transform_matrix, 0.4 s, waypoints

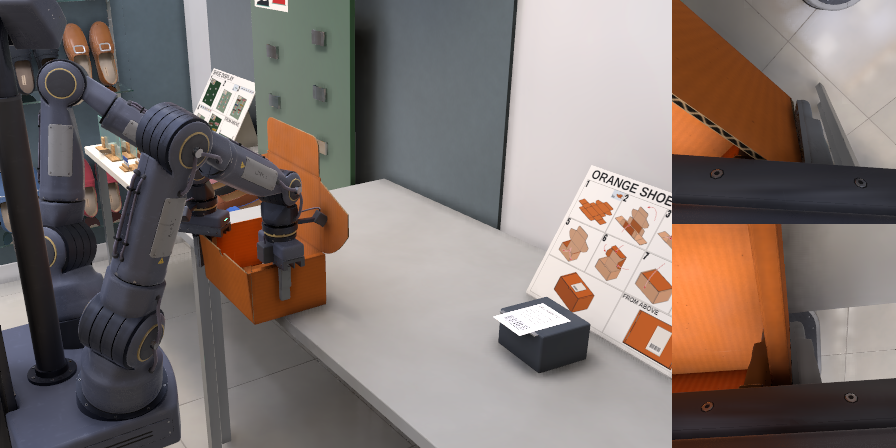R 404 -127 54, 0 0 -100, -3 -100 0, 9. L 347 121 42, 0 -1 -100, -59 80 -1, 17. Base. Camera -227 -1323 738, 50 78 -37, 84 -54 -1
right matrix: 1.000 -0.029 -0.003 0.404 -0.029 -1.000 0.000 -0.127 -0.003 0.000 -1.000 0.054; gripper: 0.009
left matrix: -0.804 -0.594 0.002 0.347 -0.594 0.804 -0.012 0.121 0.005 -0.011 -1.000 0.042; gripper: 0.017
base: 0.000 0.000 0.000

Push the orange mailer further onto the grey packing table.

right matrix: 1.000 -0.029 -0.001 0.403 -0.029 -1.000 0.000 -0.129 -0.001 0.000 -1.000 0.033; gripper: 0.008
left matrix: -0.803 -0.596 -0.007 0.346 -0.596 0.803 -0.009 0.122 0.011 -0.003 -1.000 0.040; gripper: 0.008
